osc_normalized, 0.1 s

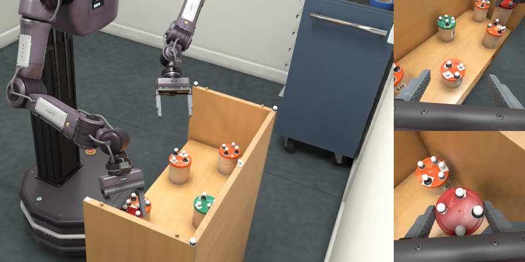R 540 -512 143, 42 -36 -83, -64 -77 0, 76. L 468 -90 214, 44 -64 -62, -82 -57 0, 92. Camera 1012 -1322 1109, -28 76 -58, 91 41 9

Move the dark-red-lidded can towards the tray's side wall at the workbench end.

[0.002, -0.001, -0.080, 0.000, 0.000, 0.000, -0.21, 0.000, 0.000, 0.000, 0.000, 0.000, 0.000, -0.67]
